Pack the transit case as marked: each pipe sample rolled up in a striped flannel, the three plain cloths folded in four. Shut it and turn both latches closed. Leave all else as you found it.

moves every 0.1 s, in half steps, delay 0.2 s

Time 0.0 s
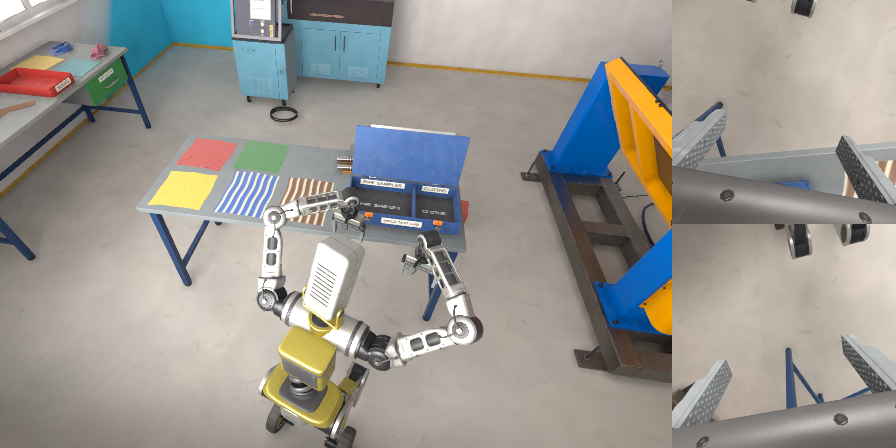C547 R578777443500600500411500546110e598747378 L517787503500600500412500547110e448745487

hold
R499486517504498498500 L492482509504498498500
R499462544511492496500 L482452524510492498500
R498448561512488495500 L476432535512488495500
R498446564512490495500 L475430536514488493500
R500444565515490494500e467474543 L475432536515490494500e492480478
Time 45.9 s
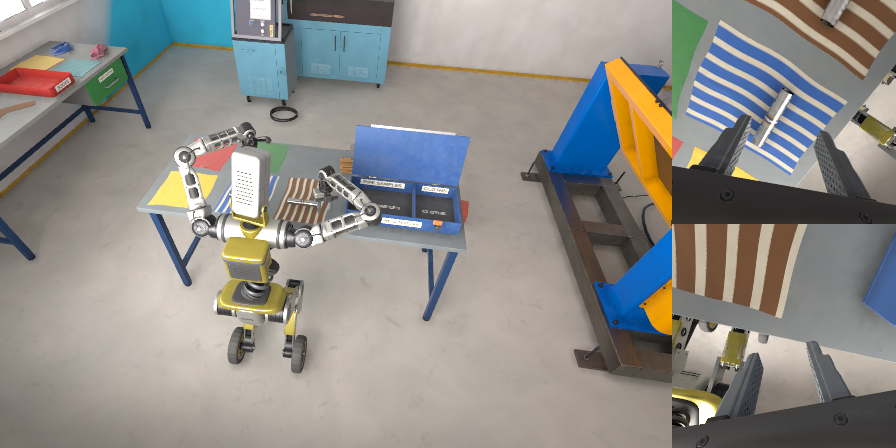C547 R491817569496599488596508527045e541772522 L407785610500599512520512403064e346737566

R491502508504512498500 L527534478497464497497
R489502509503512497500e493486505 L525534479497464497500e519500506
R491502511503512497497e493484505 L527532478497466497497e517506511
R491502511503514500500 L528534476497466497500
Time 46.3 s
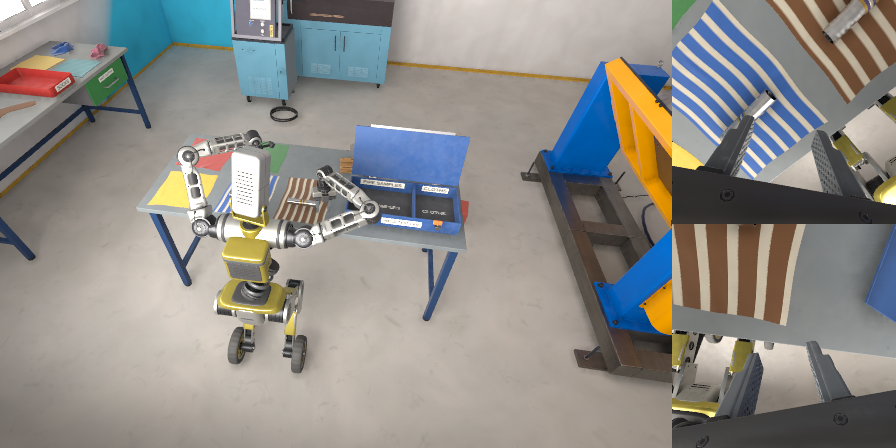C547 R489818571496600492598505518045e540771524 L413793605499600510546509412058e350736566

R492502509503514500500 L529534475497464497497
R492502509504512498500 L529534475496464499500
R491502511503512497500 L529534475497466497497
R491502511503512497500 L529534475497466497500
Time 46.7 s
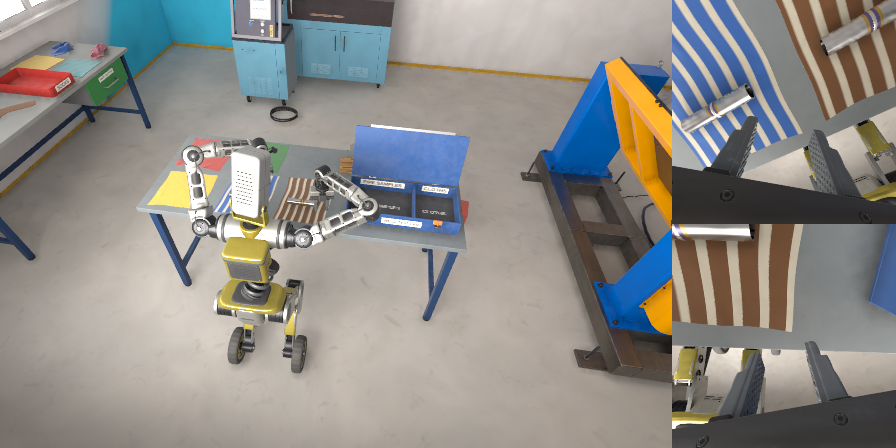C547 R487818573497600494600504508042e539769525 L419800600498600507568506427052e356736567

R491502511504512498500 L530534473497464497497
R492502509503512500500 L530534473497464497500
R492500509501512498500 L530534473497466497497
R489500509503512497500 L533534473497466497500
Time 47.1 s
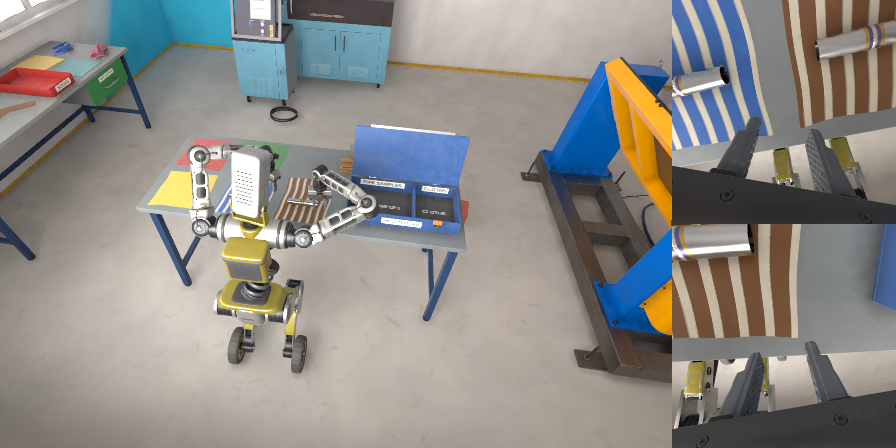C547 R485819575498600497600502499042e538767527 L426808594498600504585504448046e363735566

R489502509504514498500 L535534472497464497497
R492502509504514498500 L533534470497464497500
R492502509503512497500 L530530473497468497500
R495502506501506498500 L519518484498480499500
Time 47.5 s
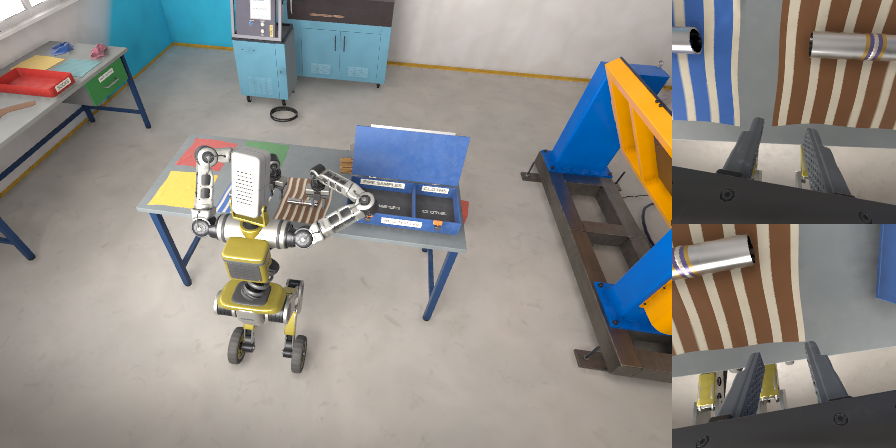C547 R483819577499600499599501489042e536765529 L433816588499600501596501473040e372735564

hold
L500500500
Le503498497
hold
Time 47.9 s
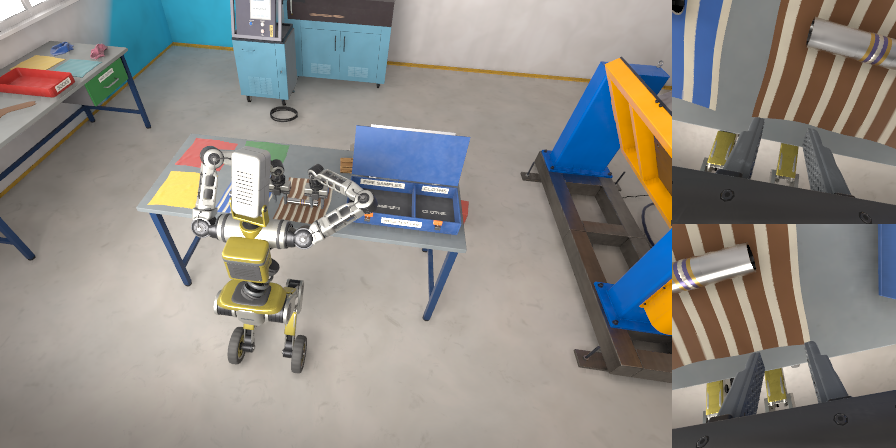C547 R482819578500600500599500485042e536764530 L437819585500600501599500485040e375735563

hold
R501524493 L497526495
R502550486 L491552489498500499500
R502560486 L488562487
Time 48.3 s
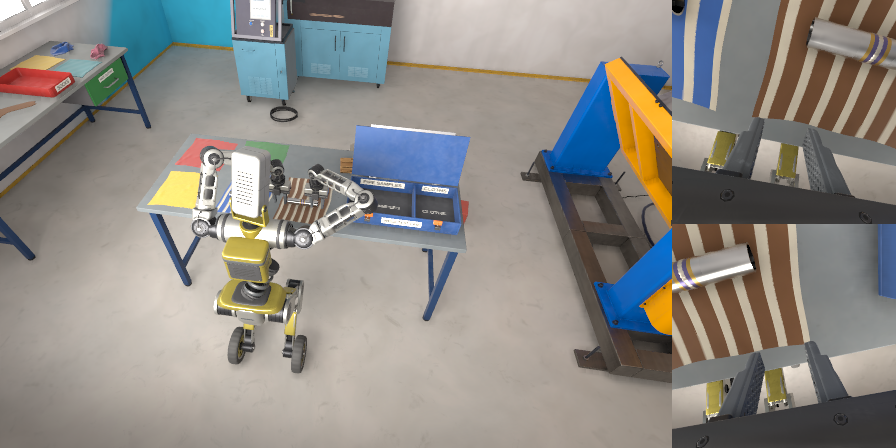C547 R482820578500600500599500485042e536765530 L437820585500600501599500485040e375735563

R502560486 L489560488
R503560484502500501500 L489560488
R502556486 L489554488
R499532492 L494532492
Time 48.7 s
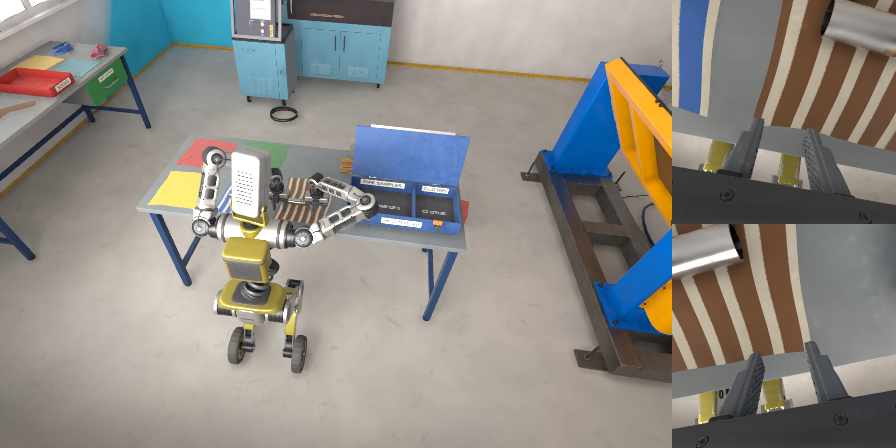C547 R483833575500600500599500485042e539771530 L434833582500600500599500485040e378737566

R500510497 L497510497
hold
hold
hold
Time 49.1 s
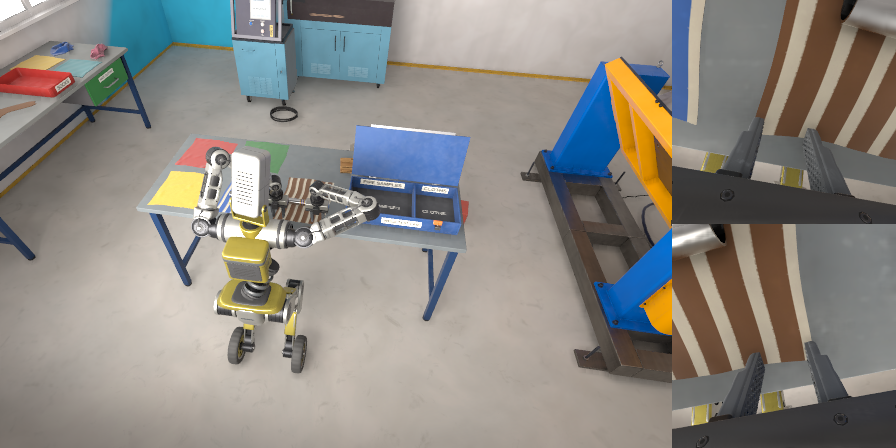C547 R483839573500600500599500485042e540773530 L433839581500600500599500485040e379738566

hold
R500502500 L502502501
R500504500 L502506501
R500508500e502510504 L500510500
R500510500e505516504 L500508500
R500508500e502512504 L500508500
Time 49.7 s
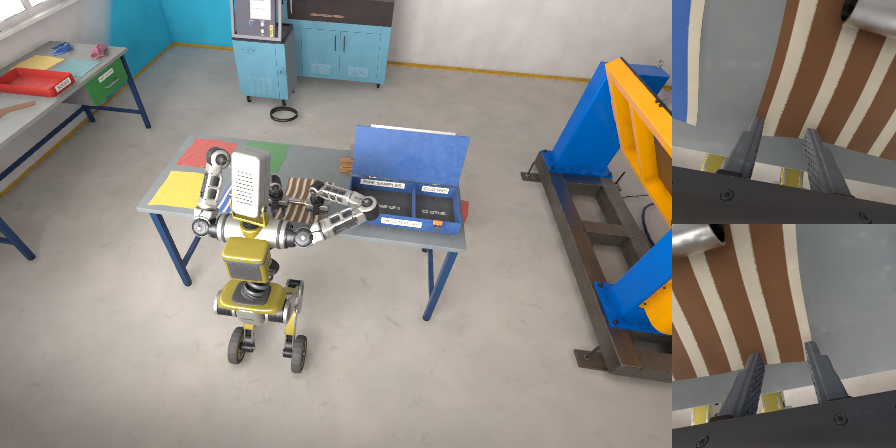C547 R483840573500600500599500485042e540774530 L433840581500600500599500485040e380738567

R500508500e502512504 L500508500500502500500
R500508500e502512504 L500510500
R500508500 L500510500
R500508500 L500508500
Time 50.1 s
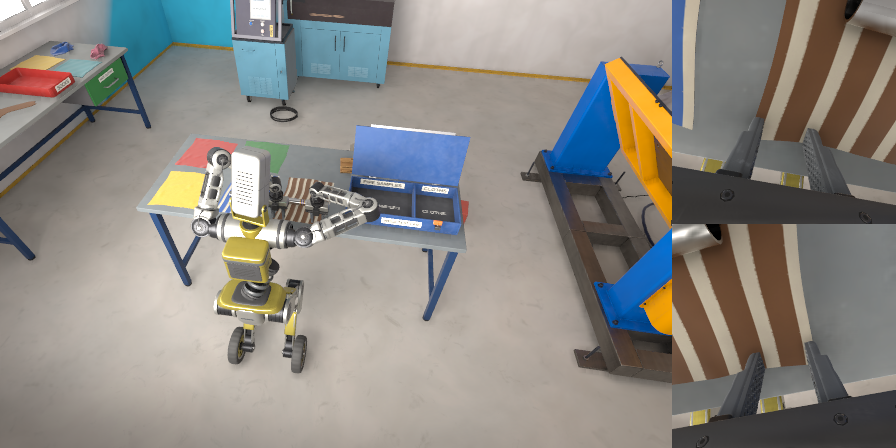C547 R483842573500600500599500485042e541777531 L433842581500600500599500484040e381739567

R500500500 L500500500
R500500500500500500497
hold
hold
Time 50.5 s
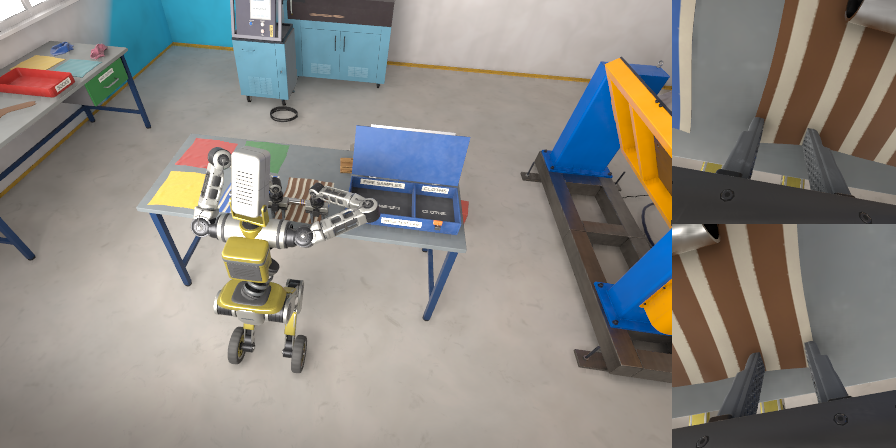C547 R483842573500600500599500485041e541777531 L433843581500600500599500484040e381739568

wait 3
L500502500
R500502500
L500504500
hold
R500504500 L500506500
R500504500497500500495 L500506500500500500493
R498504499497500500492 L500504500
R497504500500500500490 L503504500499500502490
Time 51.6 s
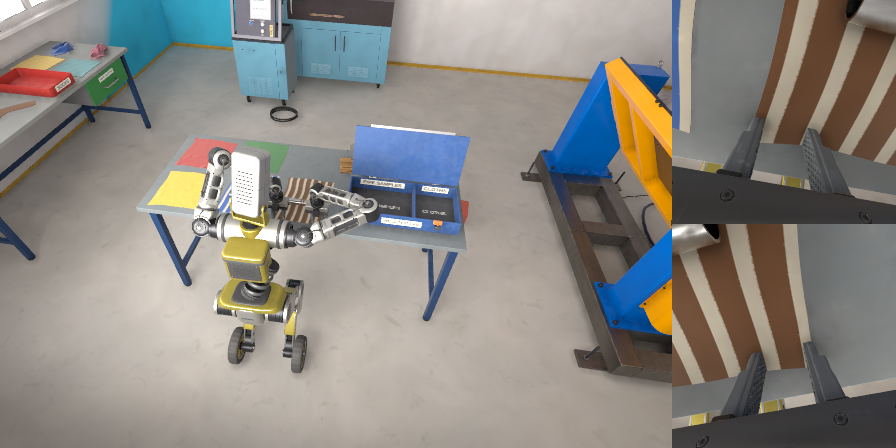C547 R483843573500600501599500485039e541777531 L433843581500600500599500484038e382739568

R494504500 L506504500499500502490
R494502500500500500495 L507506498500500500497
R493504502 L507506498500500500495
R493504502500500500494 L507504498500500500490
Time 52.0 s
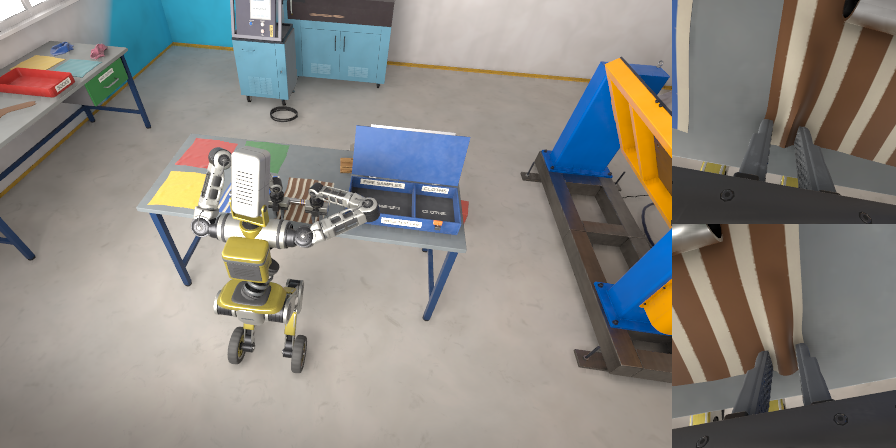C547 R482843573500600500599500485020e540776532 L434843581500600500599500484021e382739568

R494504500 L507504498
R494504500499500502493 L504506498
R492504501499500502493 L506506500500500500497
R492504501 L507504498499500502495
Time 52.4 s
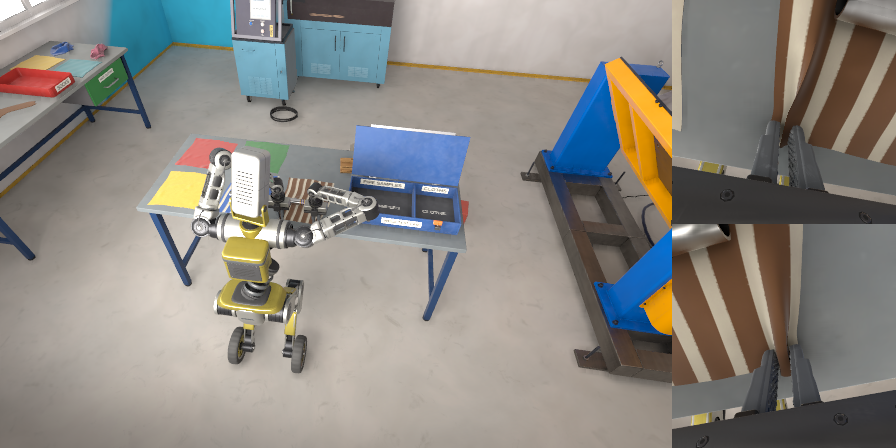C547 R481843574500600501599500485008e539776533 L435843581500600500599500485011e383740567

R494504500 L507504498
R494504500 L506506500
R494504500 L506506500
hold
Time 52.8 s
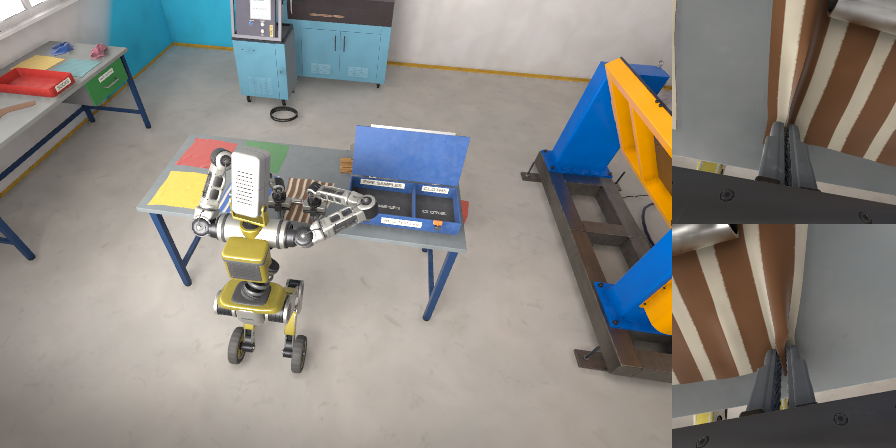C547 R479843574500600500599500485008e539775535 L437843581500600500599500485002e384740568

L500504500
L500504500
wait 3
R500502500498500499500 L500502500
R502488504 L500488503498500499500
R502472510497500500500 L500470506
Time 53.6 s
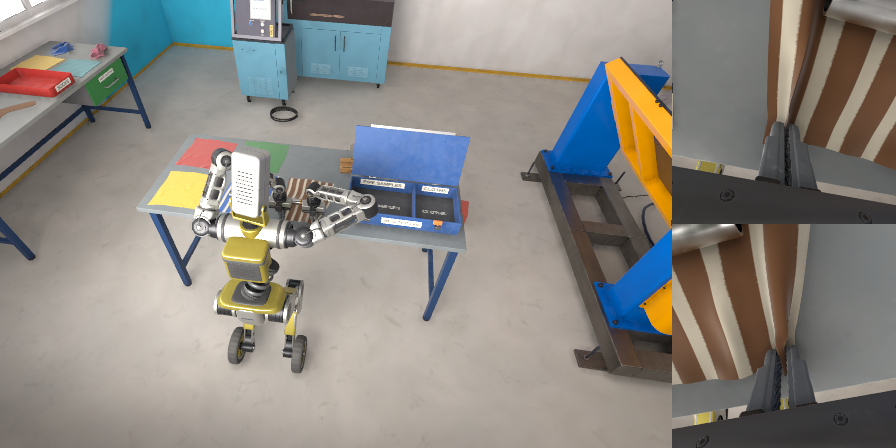C547 R479843574500600500599500485008e538775535 L437843581500600500599500485002e385740568

R501462511494500500500 L501460508497498500500
R501460511 L501460511494500500500
R501462514494500500500 L503464515493500499500
R503466518492500501500 L503466518492500501500
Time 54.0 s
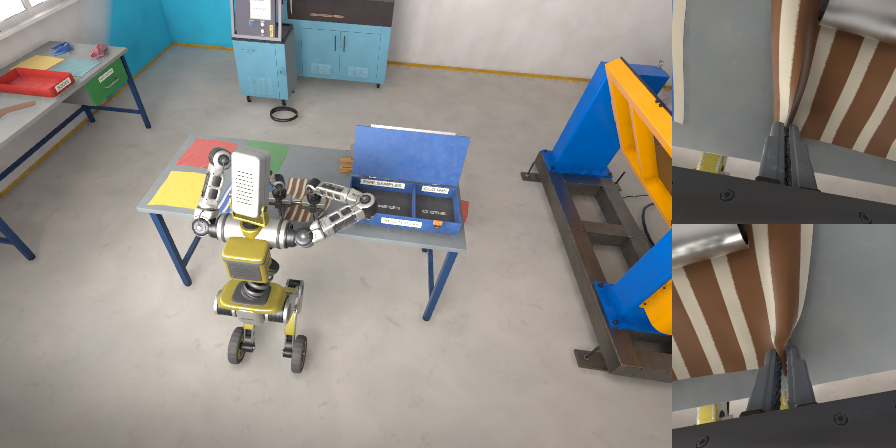C547 R479836576500600497599500485008e537772536 L437836582500600498599500485002e380739568

R503468524492500501500 L503468521490500502500
R504470527492500501500 L505470525492500501500
R504474527490500502500 L504474529493500502500
R504478529490500502500 L504476529492500504500
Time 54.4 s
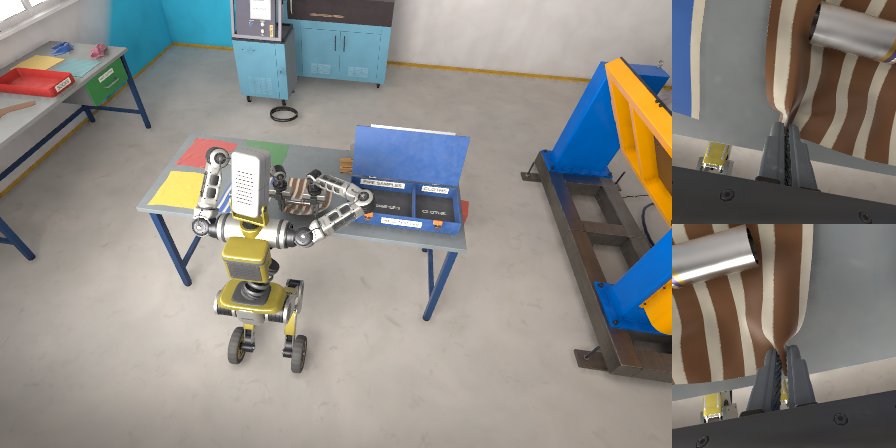C547 R480828580499600492599499485008e535769539 L438829586499600491599499485002e377741571

R505480531492500501500 L504480529490500502500
R504482532494500500500e482486521 L504482532492500501500
R506484534494500500500e479484522 L504484535492500501500
R504484535492500501500e478490526 L506486534493500502500
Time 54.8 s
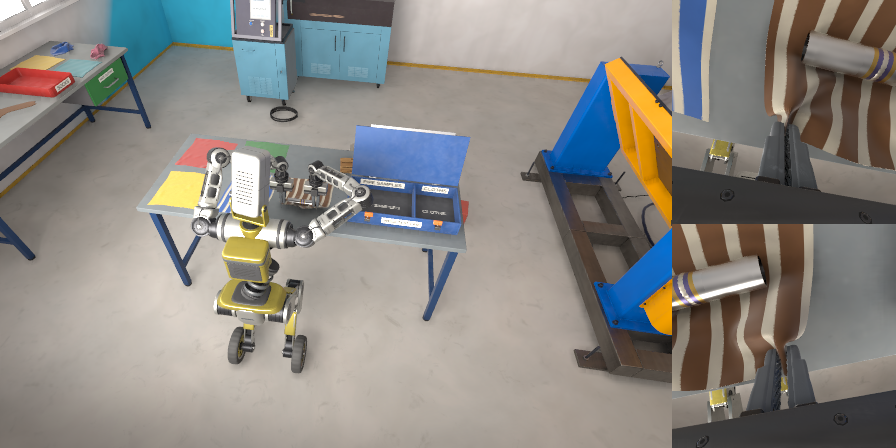C547 R481823587498599485599500485008e531767544 L439823593498599485599500485002e378744575

R505488538492500501500 L506488536493500502500
R506492536493500502500 L506490536493500499500
R505496522 L503496524496500499500
hold
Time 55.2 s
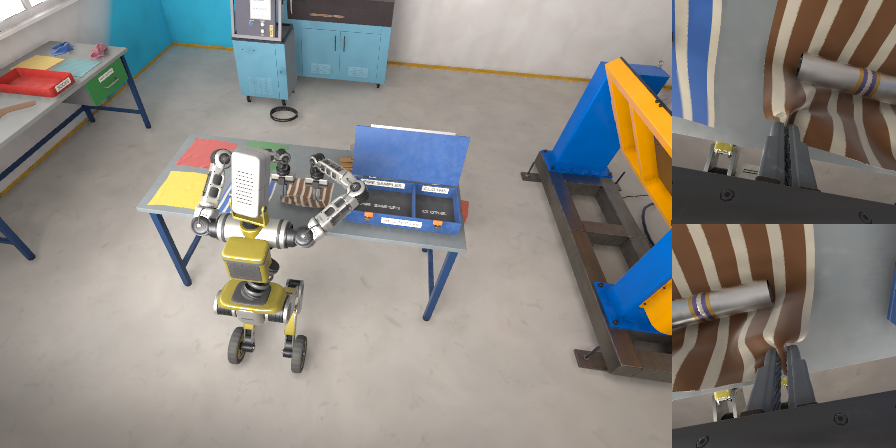C547 R482820595497598479599500485008e527766550 L440820601497598479599500485002e380750579

hold
R500500500
hold
hold
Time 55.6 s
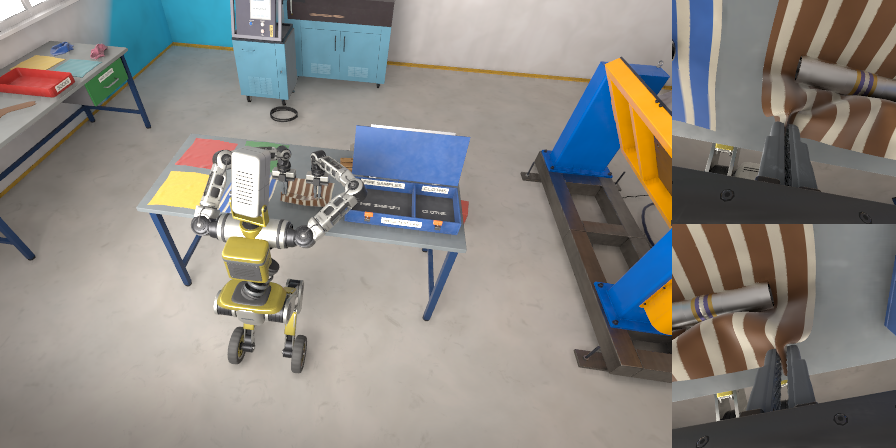C547 R482820597497597478599500485008e526766550 L440820603497597478599499485002e381751580

hold
hold
hold
R503502518497500500500 L503500518499500502500
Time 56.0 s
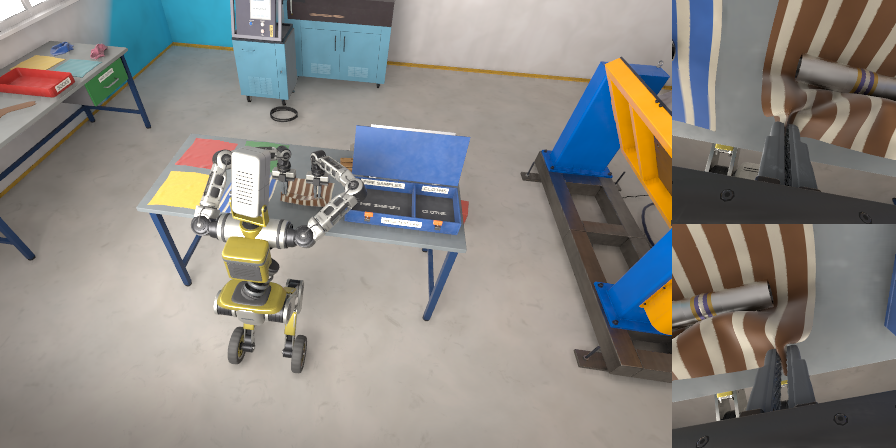C547 R482820597497597478599500485008e526766550 L440820603497597478599499485002e381750580

R506502536494500500500 L506502536496500502500e513538524
R506506542 L506508542e513548532
R505508541497500500500 L506508539496500502500
R506508536497500500500 L507508535496500502500
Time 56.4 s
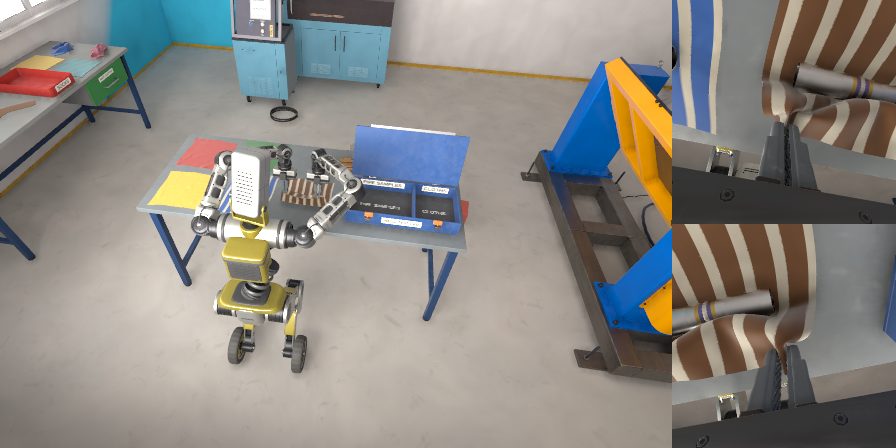C547 R483820602496597475599500485008e523767555 L441820608497597476599500485002e383757584

R506512534494500500500 L506512534496500502500e523546517
R504516532494500500500 L506516534496500502500e525550516
R505520531494500500500 L505522531494500500500
R506526526494500500500 L505528528493500502500
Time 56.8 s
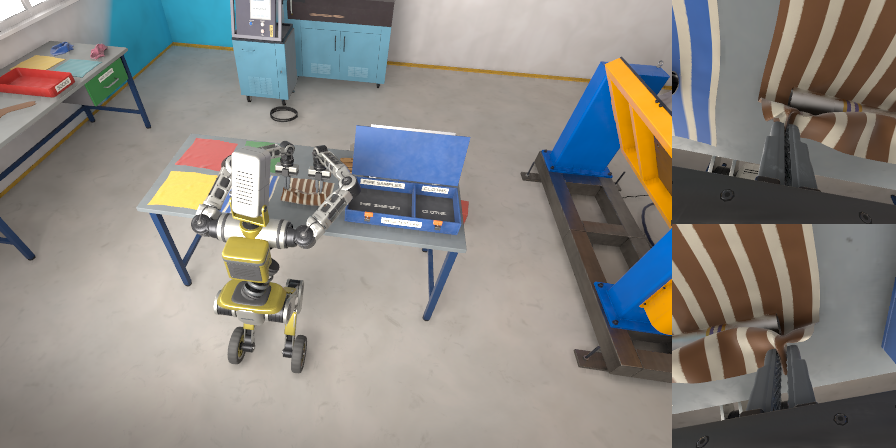C547 R484823610496596472599500485008e518769561 L442822616496596473599500485002e389767587

R503534524493500502500 L503534524493500502500
R501538517494500500500 L503536515494500500500
R502538510497500500500 L502536510497500500500
R500538506 L500538506
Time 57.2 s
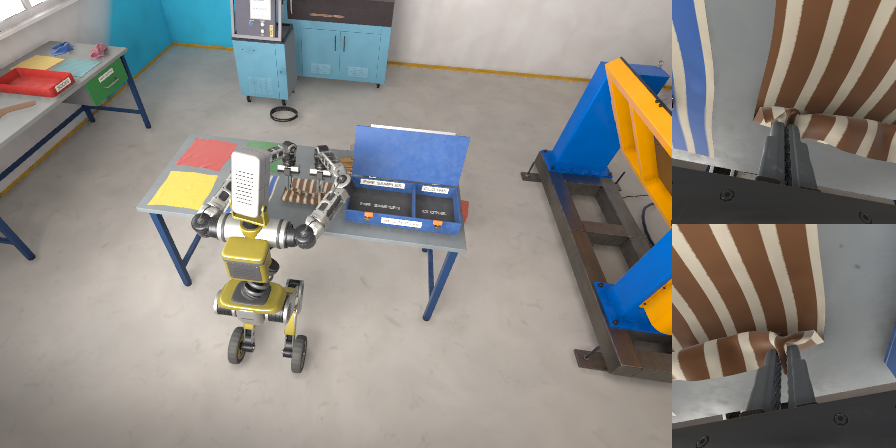C547 R485829615495594467599500485008e513774567 L443829622495594468599500485002e396778588

R500538503 L500538503
R500524500 L499524502
hold
R500498500500500500500
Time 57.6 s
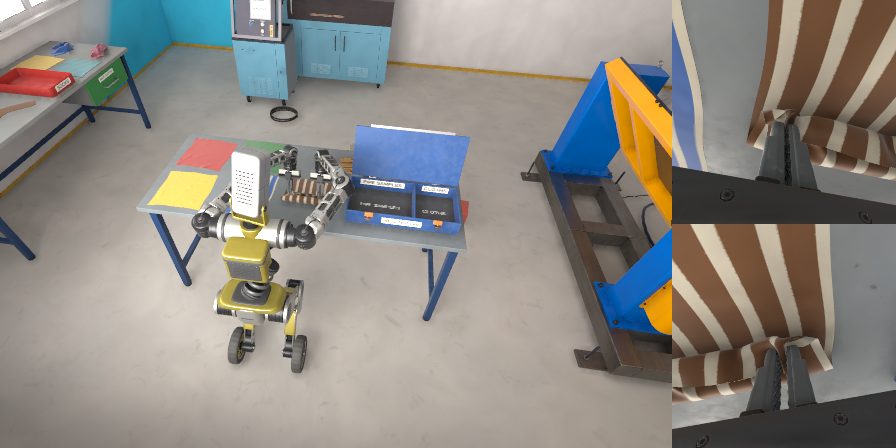C547 R485837617495594466599500485008e513777568 L443837623494594467599501485002e397782589

hold
R502500501500500500504 L500500500498500499507
R504498501 L497498503
R509496502500500500510 L492498506500500500511
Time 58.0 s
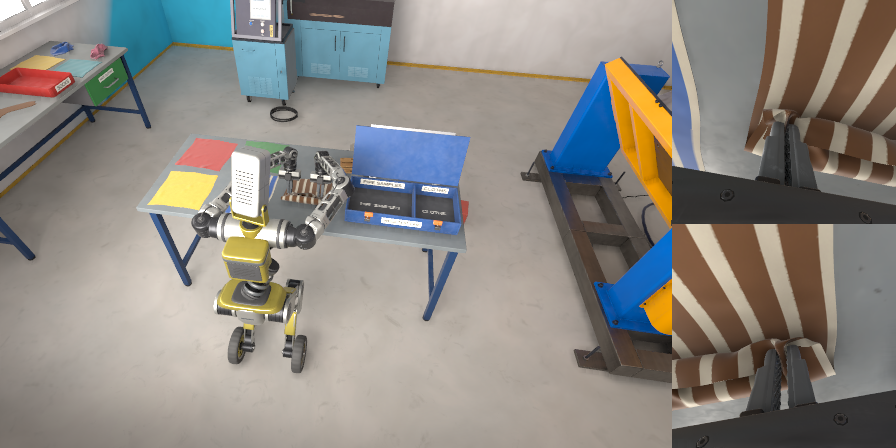C547 R485837617495594466599500485008e513777568 L443837623495594466599500485007e397783589

R512496502 L490498505
R510496503503500500520 L492496506503500500510
R510494506506500500500 L494494508504500498500
R508494506 L495494509504500498500
